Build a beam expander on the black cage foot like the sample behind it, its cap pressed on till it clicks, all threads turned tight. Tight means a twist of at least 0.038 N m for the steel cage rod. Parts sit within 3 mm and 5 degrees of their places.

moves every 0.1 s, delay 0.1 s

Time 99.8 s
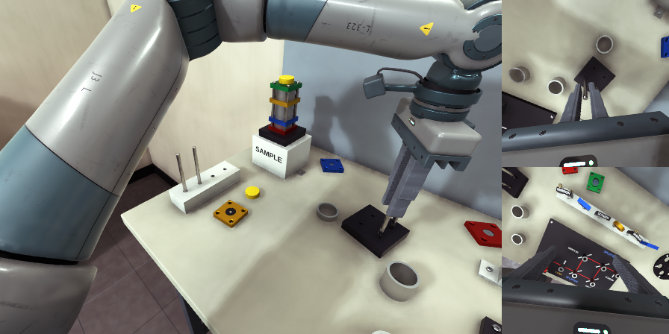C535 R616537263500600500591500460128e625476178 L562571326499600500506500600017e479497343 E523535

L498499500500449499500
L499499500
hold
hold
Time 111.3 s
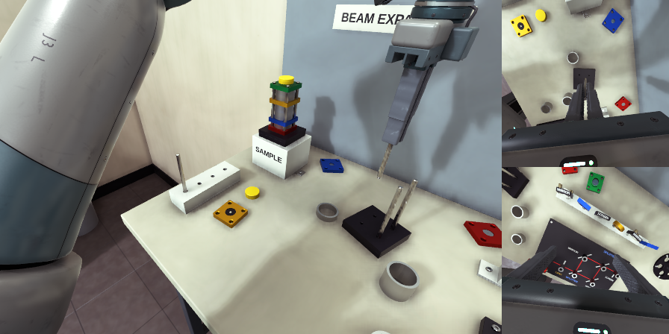C535 R616538263500600500591500460128e625476178 L562547341499600500575501566007e476482332 E523535

L509531497501481499500
L503522498500467500500
L500511499500450500500e506490487
L499504499500436500500e507482479
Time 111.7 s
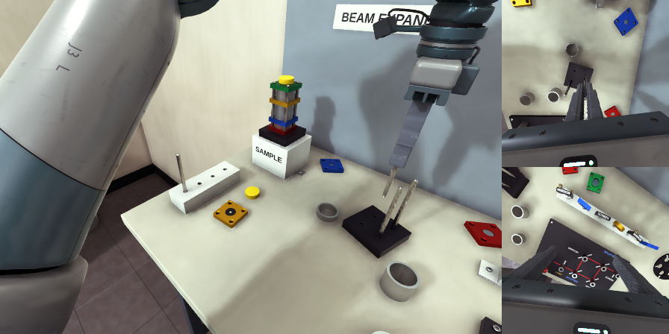C535 R616538263500600500591500460128e625476178 L566556340500600500552500585007e481484331 E523535

L499501499500434499500e507480477
L498500499500451499500
L498499500500472500500
L498499500500489500500
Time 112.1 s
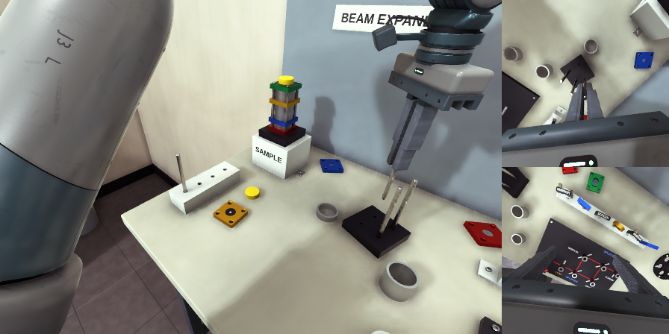C535 R616538263500600500591500460128e625476178 L566557340500600500494500600007e483478325 E523535

hold
hold
hold
L498509499
L497520499
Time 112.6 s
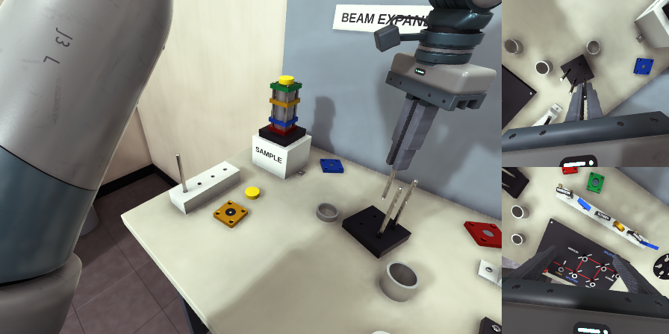C535 R616538263500600500591500460128e625476178 L566557340500600500484500599007e483477324 E523535

L497528499
L497528499
L498522499
L498516499
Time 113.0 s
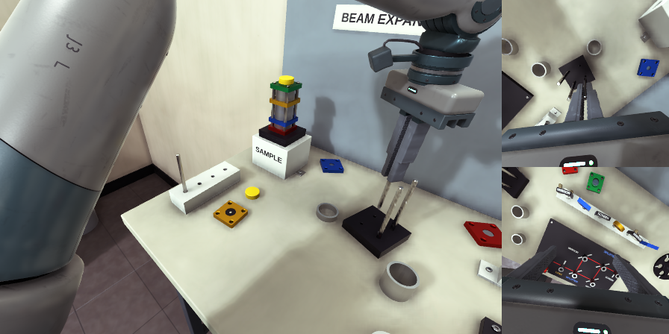C535 R616538263500600500591500460128e625476178 L566565340500600500484500599007e483479326 E523535

L499511499
L499508499
L499505500
hold
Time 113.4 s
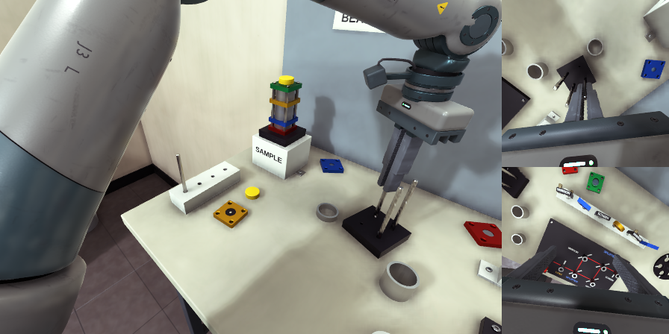C535 R616538263500600500591500460128e625476178 L565570340500600500484500599007e484481327 E523535

hold
hold
L499500499500521500500e499507506
L498500499500542500500
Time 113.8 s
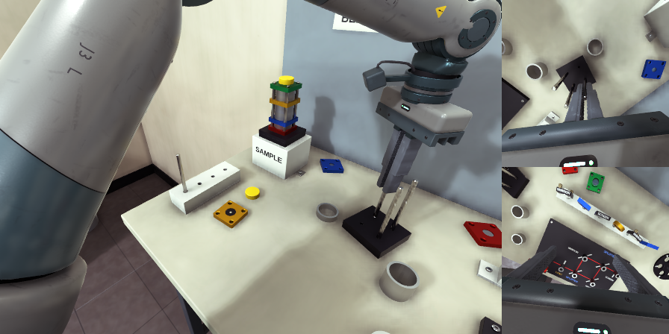C535 R616538263500600500591500460128e625476178 L566571340500600500485500599007e484481328 E523535

L498500500500558500500
L498500500500563500500e494521522
L499500500500565500500
L499500500500565500500
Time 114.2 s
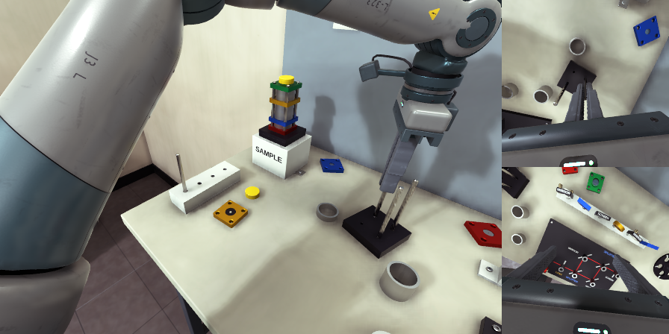C535 R616538263500600500591500460128e625476178 L566570340500600500545500589007e482486333 E523535

L499500500500566500500e497523519
L499500500500566500500
L499500500500566499500
L499500500500566499500e498522515
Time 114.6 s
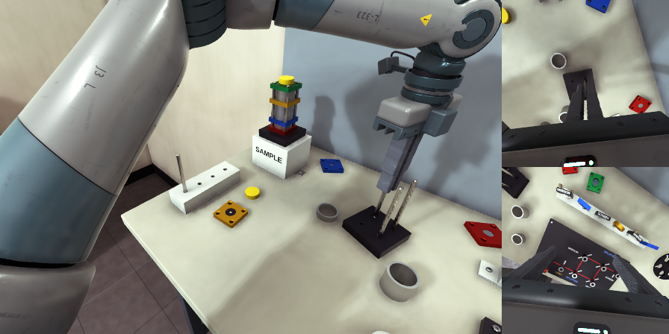C535 R616538263500600500591500460128e625476178 L566571340500600500594500535007e481493339 E523535

L499500500500565499500
L499500499501565500500
L499500499501565499500
L499500499500566499500e501521512
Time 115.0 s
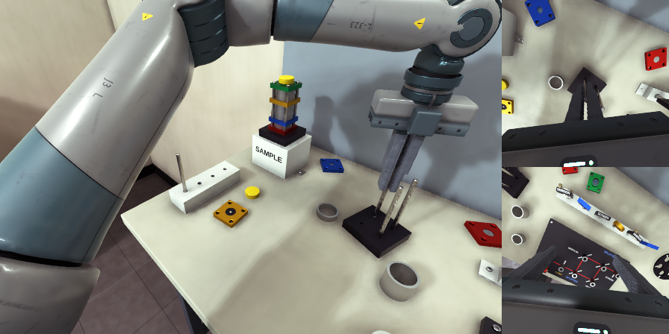C535 R616537263500600500591500460128e625476178 L566570340500600500593500462007e480499344 E523535

L499500499500566499500
L499500499500562499500
L499500499500545499500
hold
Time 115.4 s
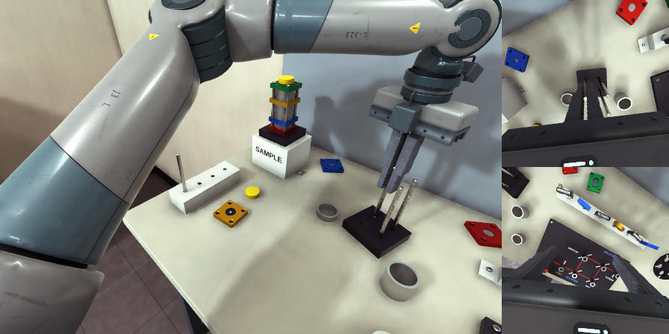C535 R616538263500600500591500460128e625476178 L566570340500600500545500410007e481506347 E523535

hold
hold
hold
hold
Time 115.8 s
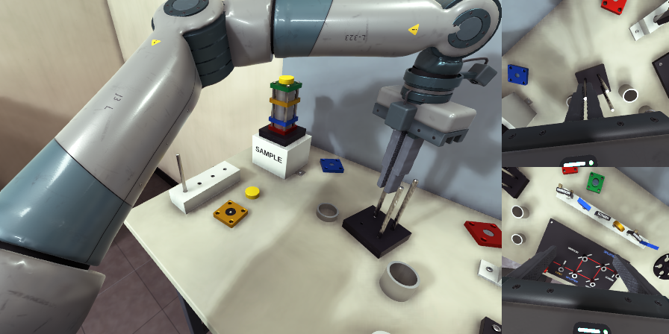C535 R616538263500600500591500460128e625476178 L566570340500600500531500405007e481508348 E523535

L499500500500478499510e500493497
L499499500500456499500
L499499500500439499500
L498499500500433500500e500481489
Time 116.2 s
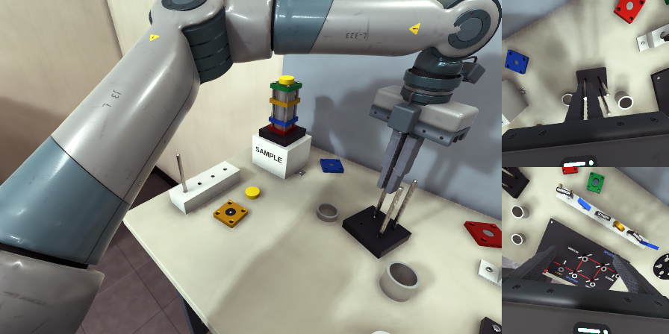C535 R616538263500600500591500460128e625476178 L566571340500600500556500417007e481506347 E523535

L498498499500431500500
L499497499500430499500
L499497499500430499500e501479487
L499498499500431499500
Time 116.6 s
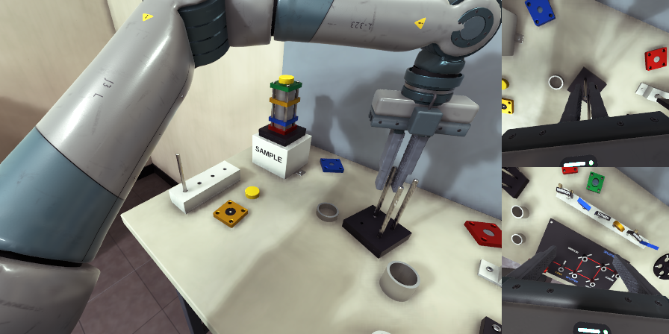C535 R616537263500600500591500460128e625476178 L566570340500600500598500481017e481499344 E523535

L498499500500431500500e503478484
L499499500500431500500
L499498500500430500500
L499498499500430499500e505479481
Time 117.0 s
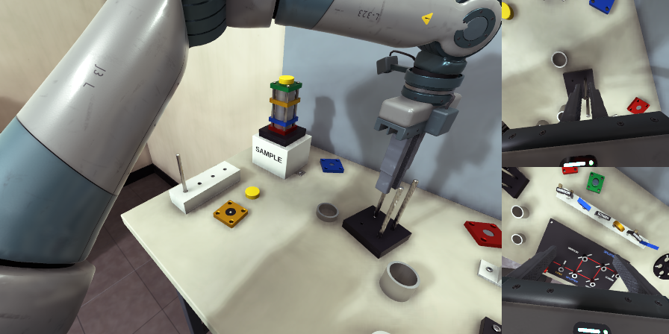C535 R616538263500600500591500460128e625476178 L566570340500600500583500556017e481492339 E523535

L498499499500431499500
L498499499500431499500e507477477
L498499500500431499500
L499499500500431500500
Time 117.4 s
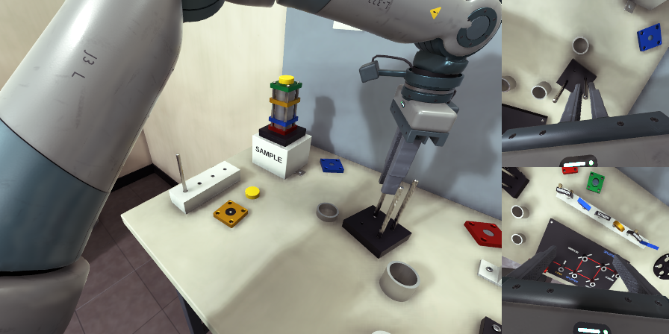C535 R616538263500600500591500460128e625476178 L566570340500600500518500598017e482485332 E523535

L499499499500431500500e512481474
L499499500500431500500
L499498500500430499500e514481470
L499498500500430499500
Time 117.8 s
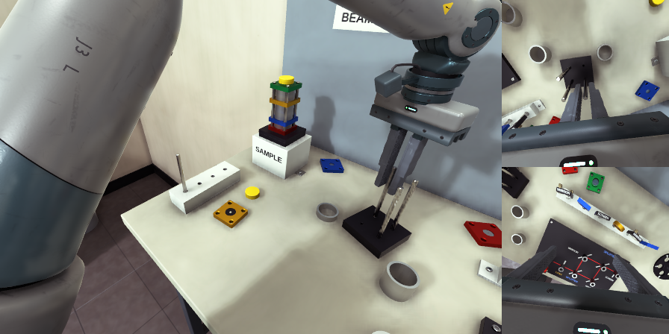C535 R616538263500600500591500460128e625476178 L566570340500600500443500582017e485478324 E523535

L499499499500431499500
L498499499500431500500
L498499500500432500500e516491475
L499499500500433500500e511496485
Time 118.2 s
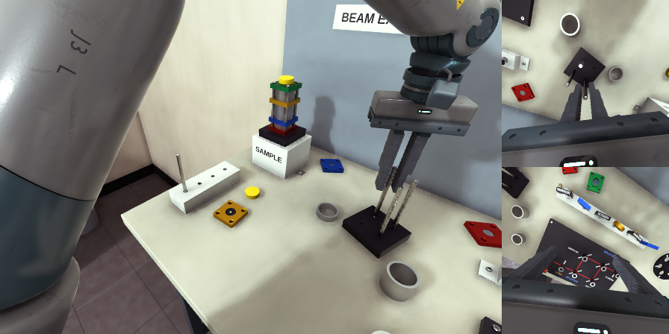C535 R616538263500600500591500460128e625476178 L566570340500600500402500517017e490472314 E523535

L499499500500434500500e506500495
L499499500500434500500e502502501
L498499500500434500500e503501499
L498499499500435500500e503501499
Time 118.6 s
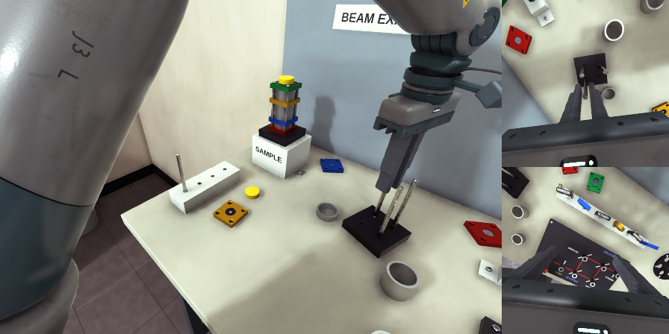C535 R616538263500600500591500460128e625476178 L566570340500600500416500445017e492471310 E523535

L498499499500449500500e502501501
L499500499500470500483e499504507
L499501499500502500500e489513527
L498502499500533500500e480523545
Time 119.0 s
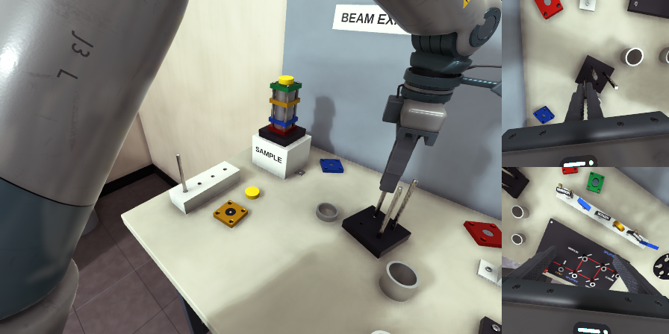C535 R616538263500600500591500460128e625476178 L566570340500600500454500411007e492471310 E523535

L498502500500555500500
L499502500500565500500
L499502500500569500500
L499502500500570499500
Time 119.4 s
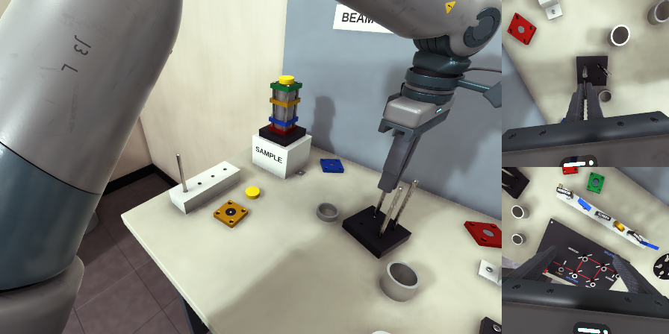C535 R616538263500600500591500460128e625476178 L566570340499600500414500449007e486477322 E523535

L499502500500571499500
L499502500500571500500
L499502500500571500500
L499502499500570500500e496525522
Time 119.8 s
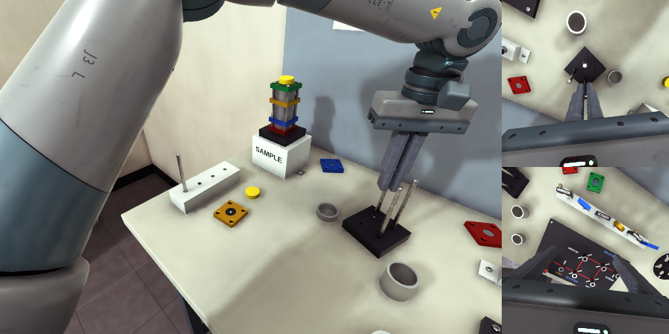C535 R616538263500600500591500460128e625476178 L566570340500600501403499525007e483485332 E523535

L499502499500570500500
L499502499500571500500
L499502499500571500500e499525518
L499502499500571500500
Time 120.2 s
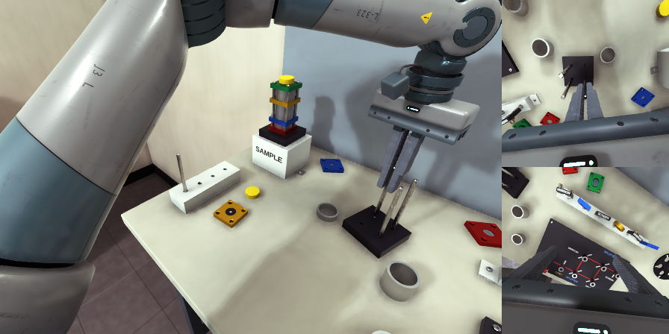C535 R616537263500600500591500460128e625476178 L566570340500600501441499581007e481492339 E523535

L499502500500571500500
L499502500500571500500e501523514
L499502500500571500500
L499502499500570500500
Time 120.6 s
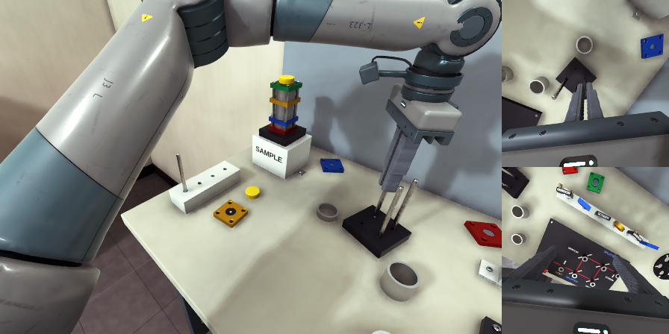C535 R616537263500600500591500460128e625476178 L566570340500600500526500597007e480499344 E523535

L499502500500570500500
L499502500501569500500e502515507
L499502500501569500500
L499502500501569500500e502513506
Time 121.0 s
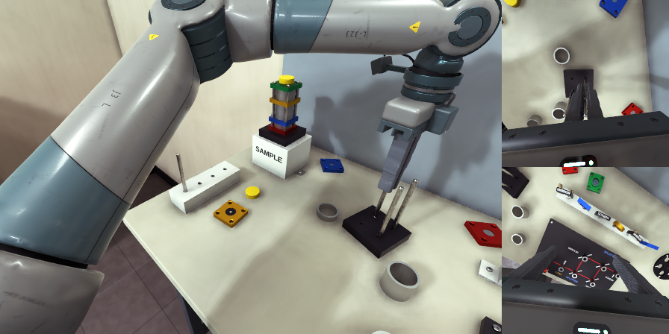C535 R616537263500600500591500460128e625476178 L566570340500600500586500551007e481506347 E523535

L499502500501570500500
L499502500501570500500
L499502500501571500500
L499502500501571499500e504517506
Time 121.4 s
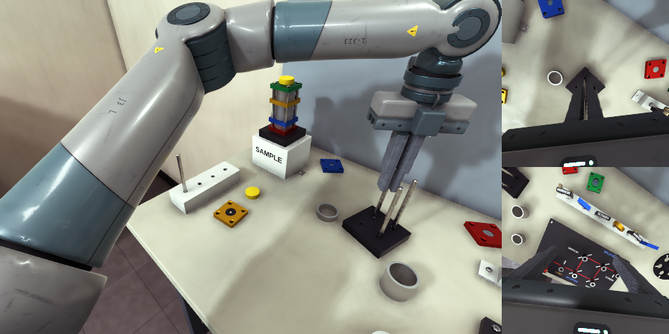C535 R616538263500600500591500460128e625476178 L566570340500600500597500476007e481510349 E523535

L499502500500571499500
L499502500500570499500
L499502499501557499500
L499502499501536499500
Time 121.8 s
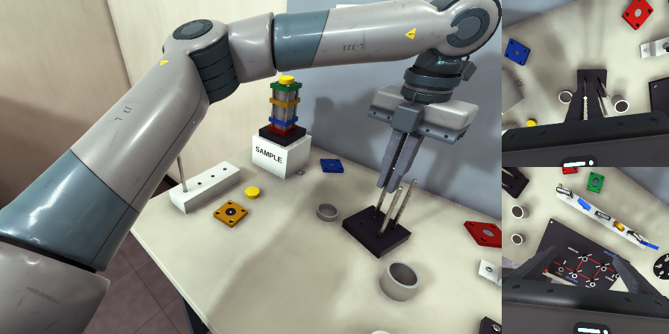C535 R616538263500600500591500460128e625476178 L566570340500600500559500420007e482515351 E523535

hold
hold
hold
hold
